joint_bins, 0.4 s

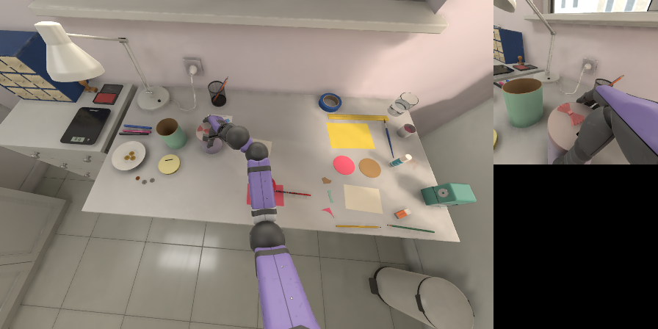R joints 18 33 75 -45 -49 54, 692 -28 100, 26 47 -84, 96 -24 17, 93, tips 15 -13 120, 21 103 119, 4 96 123, -13 94 120, -28 97 101. Torso joints 174. Base. Camera 254 -23 694, 36 -16 -92, -40 -92 0

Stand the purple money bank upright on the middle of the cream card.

128 130 131 124 125 133 211 128 140 130 127 120 130 128 120 128 128 126 128 128 126 128 128 128 128 128
